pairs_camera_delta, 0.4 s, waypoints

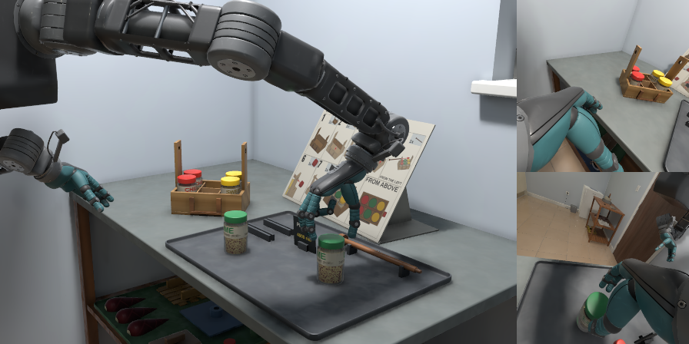R 140 114 1048, 1 100 8, -99 2 -10, 61, tips 15 9 125, 24 85 126, 7 85 125, -10 40 66. L -359 73 1279, 69 71 15, 11 10 -99, 96, tips 15 12 123, 21 -106 124, 4 -106 125, -13 -107 122. Base. Camera 474, 0 -97 -25

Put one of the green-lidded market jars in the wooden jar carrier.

R: position x=+0 y=+17 z=+3 rotation rx=-0.1 ry=-0.1 rz=-0.2 grip=+1 thumb thumb_x=+0 thumb_y=+0 thumb_z=+0 index index_x=+0 index_y=+0 index_z=+0 middle middle_x=+0 middle_y=+0 middle_z=+0 ring ring_x=+0 ring_y=+0 ring_z=-1 | L: position x=+0 y=+0 z=+0 | base forward=+0 left=+0 turn_left=+0.0
